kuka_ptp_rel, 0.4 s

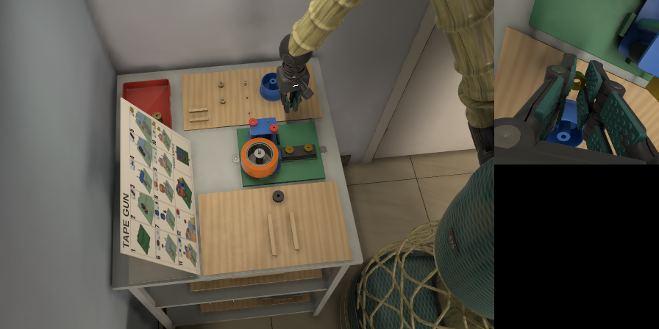R joints 151 16 -29 126 5 -22 43, 510 -499 100, 0 1 -100, 98 18 0, 13. Torso joints 662. Base. Camera 682 320 1286, -2 -46 -89, -100 7 -1

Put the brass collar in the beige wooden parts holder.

PTP_REL {A1 -3.90, A2 5.18, A3 -1.33, A4 -0.59, A5 -1.17, A6 5.16, A7 -2.64}
GRIP(7.2)
